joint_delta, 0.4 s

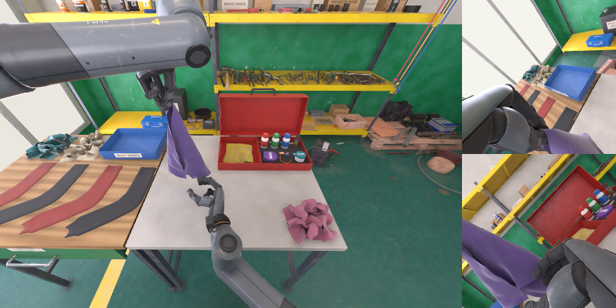R joints -3 9 -51 101 -77 -32 168, 488 115 995, 55 83 -8, 83 -55 0, 33, tips 17 22 123, 26 71 124, 6 71 125, -13 40 67. L joints 107 61 -81 105 85 -114 124, 579 178 1247, 0 1 -100, -42 -91 -1, 0, tips 17 -44 123, 24 -54 126, 6 -44 123, -14 -43 57. Torso joints 700. Base. Head 0 42. Camera 134 0 1462, 74 0 -67, 0 -100 0

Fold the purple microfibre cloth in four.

R508494503489502502500500t500500500i500500500m500500500r500500500 L500500500500500500501500t505467481i498524489m500514490r500500500 B500500500 E499500
